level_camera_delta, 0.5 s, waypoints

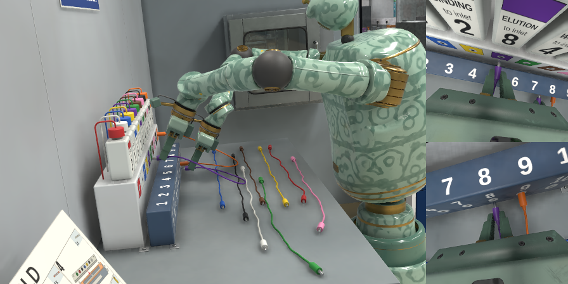R -111 457 1480, -51 86 -2, -3 0 100, 13. L -174 361 1296, -50 87 -1, -4 -1 100, 12. Base. Camera 504, -2 25 97, 100 9 0

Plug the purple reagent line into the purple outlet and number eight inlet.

R499500500500499499488 L497500500499501501488 B500500500
